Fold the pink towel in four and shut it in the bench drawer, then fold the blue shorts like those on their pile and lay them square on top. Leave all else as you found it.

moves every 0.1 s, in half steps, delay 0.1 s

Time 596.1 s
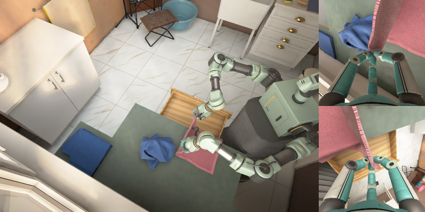C561 R562796397468594514475477594001t500493648i508506648m493503648e593734458 L537796343460590517589533532001t500515646i503497648m493499647e621746297

R456510523504500510500 L458510521504500512500
R456510523506500510500 L456508523506500512500
R456510523504500510500 L456510521506500512500
R456508521504500510500 L458510521506500512500
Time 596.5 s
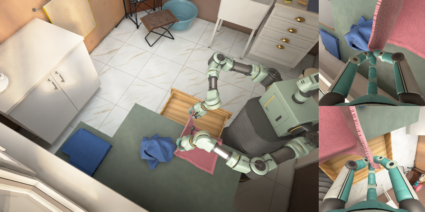C561 R554798401463592516476474594001t500493648i508506648m493503648e593735459 L529798347455587520587537532001t500515646i503497648m493499647e618749302

R458508521504500510500 L462508519504500512500
R464506519504500508500 L466508517504500510500
R472504515504500508500 L474504514504500510500
R492500506502500504500 L492498504502500504500
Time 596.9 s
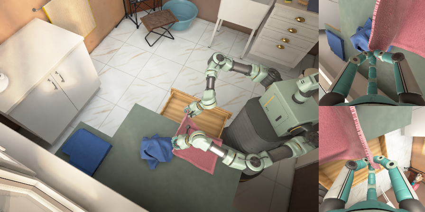C561 R548799404459590518477471593001t500493648i508506648m493503648e593736460 L523800350451584522585541533001t500515646i503497648m493499647e616752306

R514494494500500500500 L514492496
R532488485498500498500 L532488487498500498500
R542486479498500496500 L542488481498500496500
R548486477498500494500 L548488477496500494500
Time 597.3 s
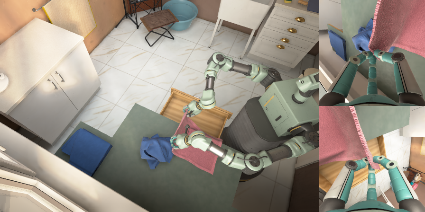C561 R548799404459589518478471593001t500493648i508506648m493503648e593736460 L523799350449583522584542533001t500515646i503497648m493499647e617752305

R550490477498500494500 L552488475496500492500
R554492477496500494500 L557490473496500490500
R558494475496500494500 L558492475496500490500
R560496473496500494500 L562496473
